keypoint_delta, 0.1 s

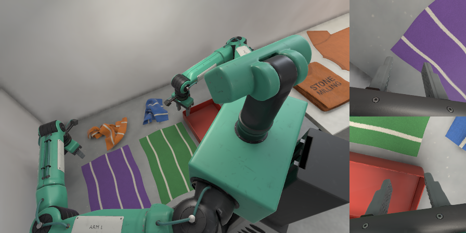R -26 834 644, 0 100 0, -75 0 66, 52. L -543 810 402, 0 100 0, 87 0 -49, 46. Base. Camera 957, -7 80 59, 100 9 0

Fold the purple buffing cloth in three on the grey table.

R454500478496499497502499503 L497507498497500495503500505 B500500500
